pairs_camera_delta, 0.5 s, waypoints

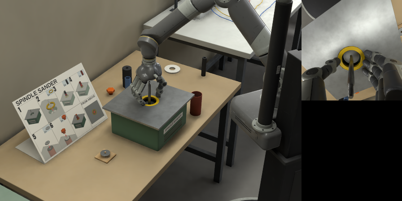R -7 -22 2212, 0 83 56, -90 24 -35, 66, tips 0 -46 176, 30 43 178, 0 43 179, -30 44 178. Base. Camera 2119, 0 -83 -56

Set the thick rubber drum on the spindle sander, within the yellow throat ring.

position x=+1 y=-123 z=-82 grip=+1 thumb thumb_x=+0 thumb_y=-1 thumb_z=+0 index index_x=+0 index_y=+0 index_z=+0 middle middle_x=+0 middle_y=+0 middle_z=+0 ring ring_x=+0 ring_y=+0 ring_z=+0 | base forward=+0 left=+0 turn_left=+0.0
